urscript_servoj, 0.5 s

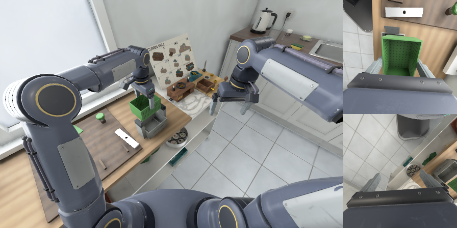R joints 0 4 16 93 -20 88 18, 385 -224 265, 0 0 -100, 0 100 0, 110. L joints -19 35 1 72 -22 81 -19, 528 116 190, 1 3 -100, 69 72 3, 89. Torso joints 491. Base. Camera 51 -2 641, 66 -2 -76, -2 -100 0
servoj([0.0043, 0.0756, 0.2796, 1.6297, -0.3571, 1.5400, 0.3061]) # right
rq_move(0) # right
servoj([-0.3361, 0.6101, 0.0166, 1.2546, -0.3771, 1.4142, -0.3273]) # left
rq_move(48) # left
set_torso([0.491])
set_base([0.000, 0.000, 0.0000])

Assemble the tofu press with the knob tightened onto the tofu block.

servoj([-0.3912, 0.6330, 0.0012, 1.4280, -0.4256, 1.2645, -0.2024]) # left
rq_move(71) # left
set_base([0.000, 0.000, -0.0003])
